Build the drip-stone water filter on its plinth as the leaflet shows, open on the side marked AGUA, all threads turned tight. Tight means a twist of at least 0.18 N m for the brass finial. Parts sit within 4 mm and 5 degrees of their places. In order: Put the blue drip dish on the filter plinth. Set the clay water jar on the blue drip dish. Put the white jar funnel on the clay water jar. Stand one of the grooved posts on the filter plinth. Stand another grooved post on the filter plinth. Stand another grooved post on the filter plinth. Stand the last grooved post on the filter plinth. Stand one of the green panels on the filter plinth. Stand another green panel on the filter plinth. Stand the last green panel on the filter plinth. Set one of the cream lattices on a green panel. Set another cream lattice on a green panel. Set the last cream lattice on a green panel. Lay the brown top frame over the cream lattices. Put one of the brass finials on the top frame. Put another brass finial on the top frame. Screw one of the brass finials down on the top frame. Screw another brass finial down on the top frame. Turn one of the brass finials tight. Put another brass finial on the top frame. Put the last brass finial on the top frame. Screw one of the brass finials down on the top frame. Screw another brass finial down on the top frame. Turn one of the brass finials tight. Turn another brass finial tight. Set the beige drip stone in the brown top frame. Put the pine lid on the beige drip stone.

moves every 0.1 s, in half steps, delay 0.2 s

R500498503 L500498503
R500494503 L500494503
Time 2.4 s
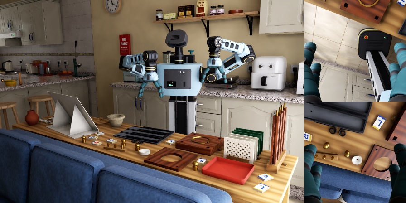C512 R496570625500600500596500473112t519434631i519566631m481566631r481434631e456527689 L589552634500600500404500527112t519566631i519434631m481434631r481566631e650516676

R500480503e502484499 L500480503e499482498
R498462504e502466499 L500462503e499462498
R498444504e502448499 L498444504e496446498
R498436504e504442499 L498436504e496442498
R500438503e504444499 L498438504e496442498
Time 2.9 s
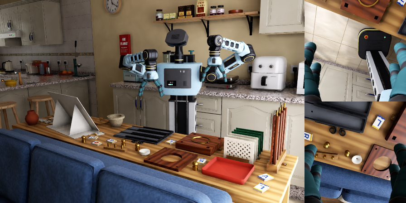C512 R496567625500600500596500473112t519434631i519566631m481566631r481434631e456525689 L589550633500600500404500527112t519566631i519434631m481434631r481566631e650514676

R498442501e503446497 L498442501e496444498
R498446501e502448499 L498444501e497444497
R498452501e499450498 L498450501e500446497
R500466503e499460498 L498464504e502456499
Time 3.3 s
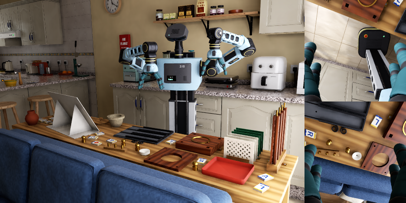C512 R496557625500600500596500473112t519434631i519566631m481566631r481434631e456515689 L589539634500600500404500527112t519566631i519434631m481434631r481566631e650505676

hold
hold
hold
hold
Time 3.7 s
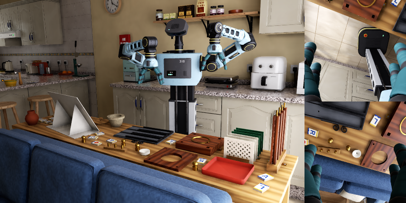C512 R496550625500600500596500473112t519434631i519566631m481566631r481434631e456508689 L589533634500600500404500527112t519566631i519434631m481434631r481566631e650497676

R475500511t500512500i500488500m500488500r500512500 L482518513500506500500e497510487
R449504520 L464542526500514500500e494516478
R417510532t500511499i500489499m500489499r500511499 L439570540500522500500
R395516538t500510499i500490499m500490499r500510499 L423586548500528500500
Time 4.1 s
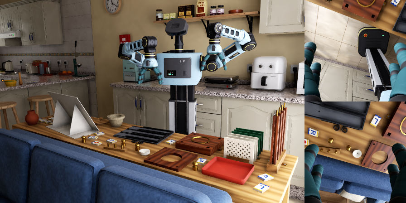C512 R495550625500600500596500473103t519441632i519560632m481560632r481440632e455508689 L588534634500600500404500529112t519566631i519434631m481434631r481566631e650497675

R383518543t500512500i500489500m500489500r500511500 L415596555500532500500
R379518544t500513500i500488500m500488500r500512500 L412600557498534501500
R379518544t500506500i500488500m500488500r500512500 L412600557500534503500e446490459
R379518544t500505500i500495500m500495500r500505500 L414602556500534503500e432488455
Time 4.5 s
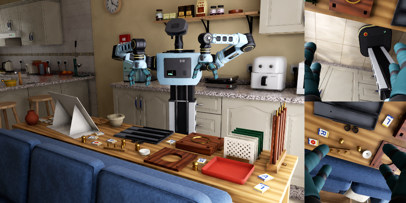C512 R478553631500600500596500473075t519456631i519547631m481547631r481453631e444510697 L575549641501600500410501544112t519566631i519434631m481434631r481566631e647499670

R379518544t500504500i500495500m500495500r500505500 L415602558501532502500e421490452
R382518544t500504500i500495500m500495500r500505500 L415602558500534503500e410496448
R398516538t500510499i500485498m500485498r500515498 L413602559501534504500e402502447
R418512531t500503500i500496500m500496500r500504500 L415602558501534504500e390510449
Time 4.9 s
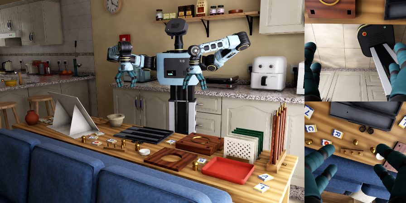C512 R457556637501600500596499473059t519463631i519538631m481538631r481462631e433514708 L561566650502600500420501560112t519566631i519434631m481434631r481566631e636496663

R452508521t500498500i500503500m500503500r500497500 L415604558501534504500e383518453
L416604556500534503500
R495500504i500504500m500504500r500496500 L415602555500534503500
L418600555500532503500
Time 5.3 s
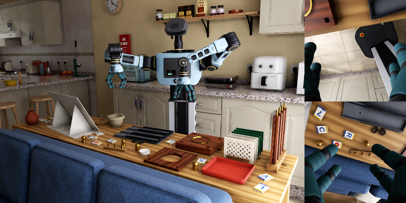C512 R444559642501600500596499473052t519466631i519533631m481533631r481467631e428516716 L546583659501600500433501574112t519566631i519434631m481434631r481566631e618497654

L427588550501528504500
L440572541501524504500
L463544527
hold
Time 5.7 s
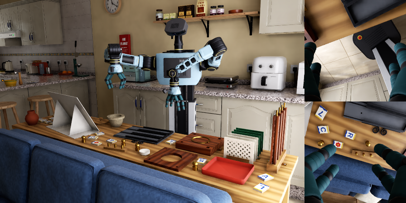C512 R443559642500600500596500473056t519464631i519536631m481536631r481464631e428516716 L533599667501600500447501585112t519566631i519434631m481434631r481566631e597504649

L497506505
hold
hold
hold
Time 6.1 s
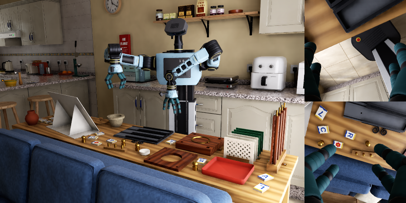C512 R444559642500600500596500473056t519464631i519536631m481536631r481464631e428516716 L529604670500600500451500587112t519566631i519434631m481434631r481566631e590508648

hold
hold
R505496503 L504498502
hold
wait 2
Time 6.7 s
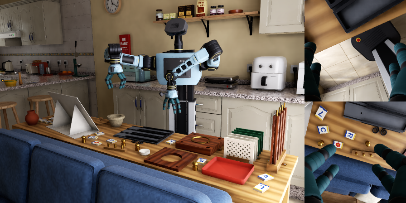C512 R444559642500600500596500473056t519464631i519536631m481536631r481464631e428516716 L529604670500600500451500587112t519566631i519434631m481434631r481566631e590508648

hold
B500499500
B500495498
B500489497
B500482495
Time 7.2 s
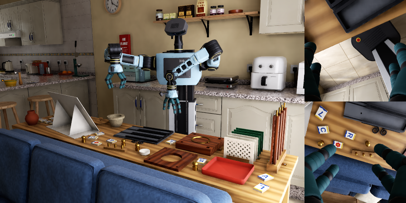C512 R444558642500600500596500473056t519464631i519536631m481536631r481464631e428516716 L529603670500600500451500587112t519566631i519434631m481434631r481566631e590508648

B500476493
B501471491
B501466489
B500461488
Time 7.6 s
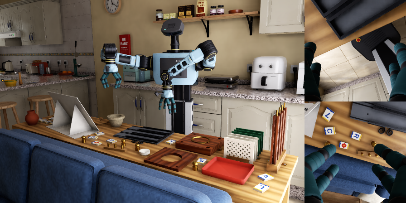C512 R434558646500600500596500471056t519464631i519536631m481536631r481464631e421516720 L520603672500600500453500588112t519566631i519434631m481434631r481566631e582508650

B500456487
B500451486
B500447484
B500444483
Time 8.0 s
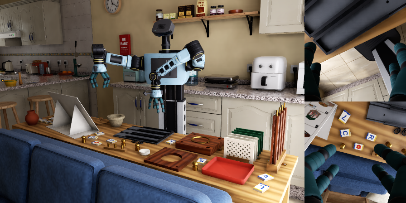C512 R417558654500600500595500468056t519464631i519536631m481536631r481464631e405516729 L504604677500600500456500590112t519566631i519434631m481434631r481566631e563508653

B500441482
B500438482
B500436481
B501435480
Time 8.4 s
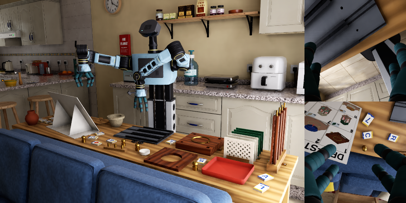C512 R390558667500600500593500463056t519464631i519536631m481536631r481464631e381516743 L477603686500600500460500592112t519566631i519434631m481434631r481566631e536508659

B501434480
B500433480
B500433480
B500434480
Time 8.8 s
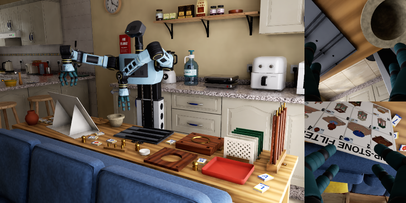C512 R359558684500600500591500458056t519464631i519536631m481536631r481464631e355516760 L447603698500600500465500594112t519566631i519434631m481434631r481566631e505508668

B500435481
B500437481
B500440482
B500443483
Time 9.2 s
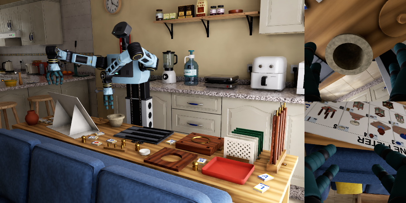C512 R328558704500600500588500453056t519464631i519536631m481536631r481464631e329516780 L418603713500600500471500596112t519566631i519434631m481434631r481566631e473508679

B500446484
B500450485
B500454486
B500459487
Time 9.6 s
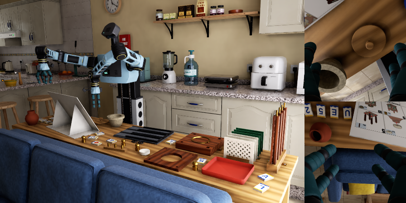C512 R300558724500600500585500448056t519464631i519536631m481536631r481464631e308516798 L390603728500600500477500597112t519566631i519434631m481434631r481566631e446508690

B500464489
B501469491
B501474493
B500480494
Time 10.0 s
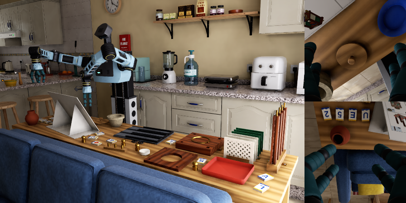C512 R285559737500600500584500445056t519464631i519536631m481536631r481464631e293516812 L375603738500600500480500598112t519566631i519434631m481434631r481566631e427508699

B500487496
B500493498
hold
hold
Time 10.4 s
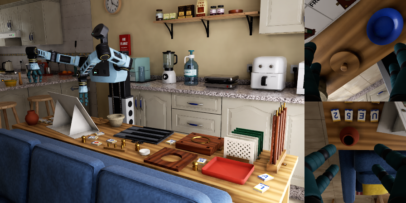C512 R276559744500600500583500444056t519464631i519536631m481536631r481464631e285516819 L366603743500600500482500598112t519566631i519434631m481434631r481566631e418508703

hold
hold
hold
R494524500 L496512517
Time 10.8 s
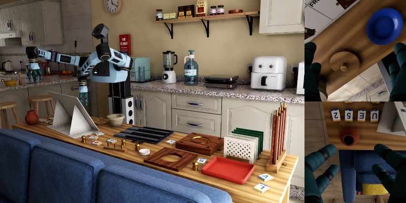C512 R276558744500600500583500444056t519464631i519536631m481536631r481464631e285516819 L366603743500600500482500598112t519566631i519434631m481434631r481566631e417508704

R489550496 L491528532
R479584491 L482550553500502500500
R472606489500502500500 L475564566
R468622488 L470572576
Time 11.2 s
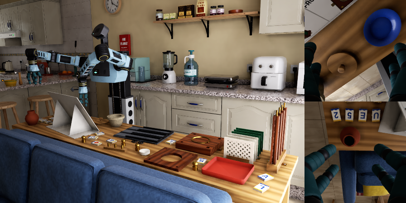C512 R275563744500600500582500443056t519464631i519536631m481536631r481464631e285517819 L365606746500600500482500598112t519566631i519434631m481434631r481566631e415509705

R467628489498502501500 L470572579500502503500
R468628488 L476562571500502503500
R468624488 L482548555
R472608489498502501500 L492530533
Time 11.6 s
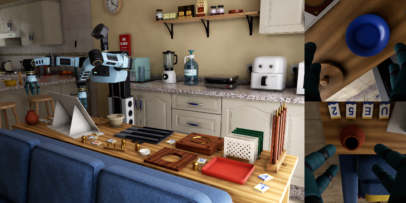C512 R270581742501600501582500443056t519464631i519536631m481536631r481464631e284524817 L360617757501600500482500598112t519566631i519434631m481434631r481566631e402517712

R479586491 L497514515
R488554495
hold
hold
